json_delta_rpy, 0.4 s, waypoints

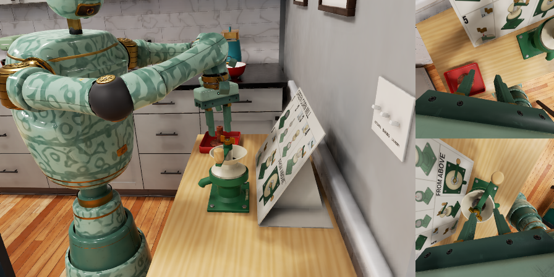R 515 -60 231, 5 0 -100, -70 -71 -3, 38. L 445 219 210, 28 -2 -96, -37 -92 -9, 44. Base. Camera 770 -879 567, -31 87 -39, 95 31 -5

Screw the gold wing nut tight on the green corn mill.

{"right": {"position": {"x": -35.1, "y": -69.5, "z": -11.0}, "rotation": {"roll": -2.3, "pitch": -6.3, "yaw": 14.4}, "grip": 0.63}, "left": {"position": {"x": -0.1, "y": -0.4, "z": 0.2}, "rotation": {"roll": 0.1, "pitch": 0.0, "yaw": 0.0}}, "base": {"forward": 0.0, "left": -0.1, "turn_left": 0.0}}
